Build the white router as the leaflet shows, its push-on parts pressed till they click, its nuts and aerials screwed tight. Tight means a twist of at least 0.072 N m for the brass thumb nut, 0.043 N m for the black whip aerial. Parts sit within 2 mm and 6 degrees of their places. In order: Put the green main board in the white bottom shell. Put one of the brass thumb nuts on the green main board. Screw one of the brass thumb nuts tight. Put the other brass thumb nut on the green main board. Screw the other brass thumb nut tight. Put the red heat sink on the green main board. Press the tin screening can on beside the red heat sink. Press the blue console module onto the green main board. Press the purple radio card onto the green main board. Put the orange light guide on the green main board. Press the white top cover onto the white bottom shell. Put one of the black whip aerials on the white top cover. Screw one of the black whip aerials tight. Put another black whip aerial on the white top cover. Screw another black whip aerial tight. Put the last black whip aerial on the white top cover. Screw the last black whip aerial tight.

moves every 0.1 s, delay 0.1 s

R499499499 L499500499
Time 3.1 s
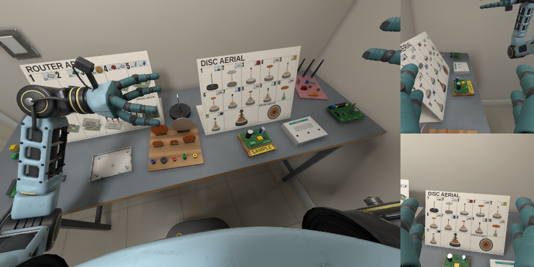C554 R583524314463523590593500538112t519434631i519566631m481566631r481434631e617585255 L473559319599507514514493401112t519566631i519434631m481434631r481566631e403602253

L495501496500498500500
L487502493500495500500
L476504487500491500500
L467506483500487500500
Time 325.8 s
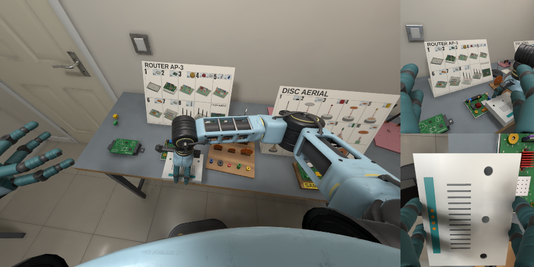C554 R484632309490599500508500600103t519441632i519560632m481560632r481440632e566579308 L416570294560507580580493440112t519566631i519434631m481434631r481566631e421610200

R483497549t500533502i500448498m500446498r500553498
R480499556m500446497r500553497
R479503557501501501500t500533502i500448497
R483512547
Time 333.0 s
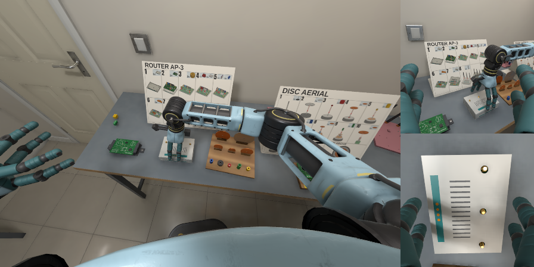C554 R478634334489599505512496599099t519443632i519558632m481558632r481442632e560575310 L416570293560507580580493440112t519566631i519434631m481434631r481566631e422610199

R563440504519517510500t500510499i500491499m500489499r500510499e577483494
R569443505516519509500t500511500i500490499m500488500r500510499e576484487
R573446506511520507500t500512500i500489500m500487500r500511500
R573448507506522505500t500512500i500488500m500487500r500512500
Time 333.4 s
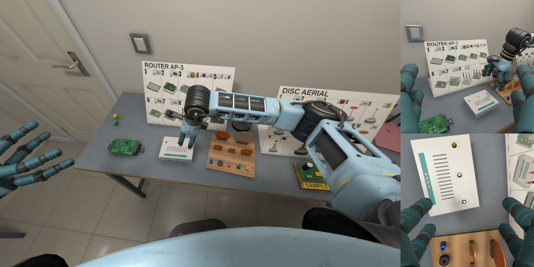C554 R495615336482595526530480593076t519455631i519547631m481545631r481453631e583569307 L416570293560507580580493440112t519566631i519434631m481434631r481566631e421610200

R574449507503523503500t500512500i500488500m500488500r500513500
R574449507504524503500t500512500i500488500m500488500r500512500
R574449507507524504500t500512500i500488500m500488500r500512500
R574449507509524504500t500512500i500488500m500488500r500512500
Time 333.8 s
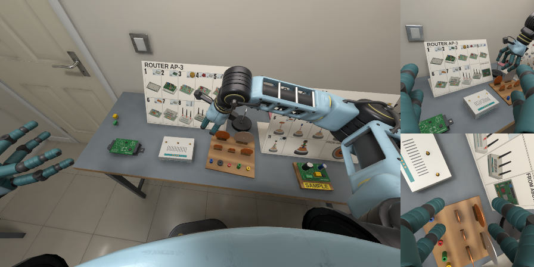C554 R518599339484592535553478582048t519469631i519534631m481532631r481467631e601562298 L416570293560507580580493440112t519566631i519434631m481434631r481566631e421610200

R574449507511524503500t500512500i500488500m500488500r500512500
R574449506511524501500t500505500i500488500m500490500r500512500
R573449506511524498500t500505500i500494500m500495500r500505500
R571449507511522497500t500503500i500494500m500496500r500505500
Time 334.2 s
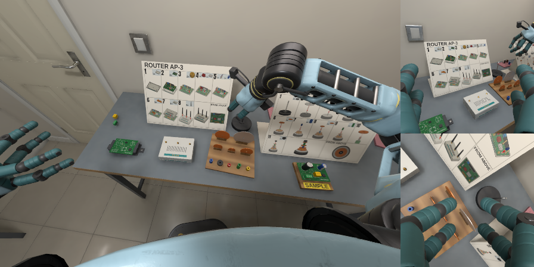C554 R540584341491587548572472564023t519481631i519520631m481519631r481480631e614555285 L416570294560507580580493440112t519566631i519434631m481434631r481566631e421610200

R569451507510520496500t500506498i500493498m500493498r500506498
R562456506509516497500t500501500i500498500m500498500r500503500
R554463504507512498500
R541471503505508500500
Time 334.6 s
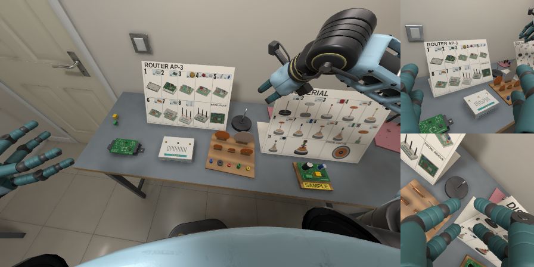C554 R561569344504582558582464545014t519485631i519515631m481515630r481485631e621550275 L416570294560507580580493440112t519566631i519434631m481434631r481566631e421610200

R529480502
R517488501502503500500
hold
hold
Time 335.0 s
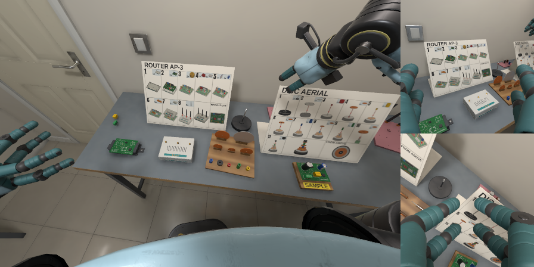C554 R570563345507580560584463539016t519484631i519516631m481515631r481484631e622549270 L416570294560507580580493440112t519566631i519434631m481434631r481566631e420610200

hold
R500499499
hold
hold
hold
R499499498
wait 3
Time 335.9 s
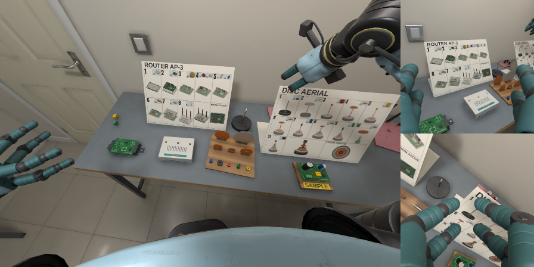C554 R570563345508579560584462538016t519484631i519516631m481515631r481484631e622549270 L416570294560507580580493440112t519566631i519434631m481434631r481566631e421610200

R499500499
B500496500
B501489500
B501480500
B501472500
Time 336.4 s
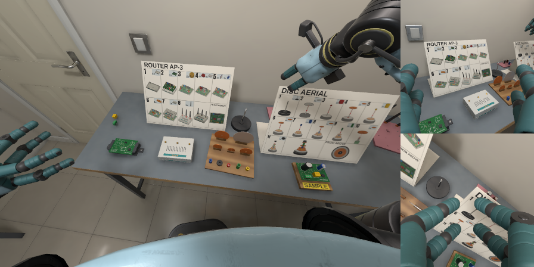C554 R570562345508579560584462538016t519484631i519516631m481515631r481484631e625549271 L416570294560507580580493440112t519566631i519434631m481434631r481566631e423610200

B501465500
R504500499 B502458500
B503451500
B503445500
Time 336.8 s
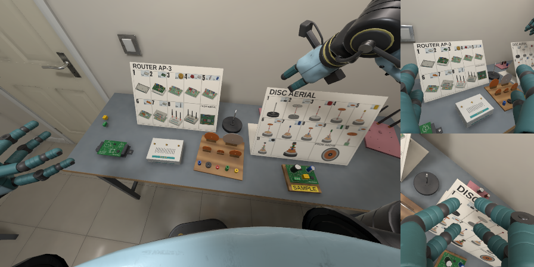C554 R570563345508579560584462538016t519484631i519516631m481515631r481484631e626549271 L416570294560507580580493440112t519566631i519434631m481434631r481566631e424610201

B503441500
B503437500
B503434500
B503431500
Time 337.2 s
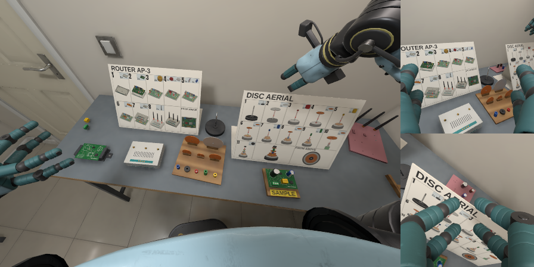C554 R570563345508579560584462538016t519484631i519516631m481515631r481484631e626549271 L416570294560507580580493440112t519566631i519434631m481434631r481566631e424609200

B503430500
B504430500
B504431500
B503433500
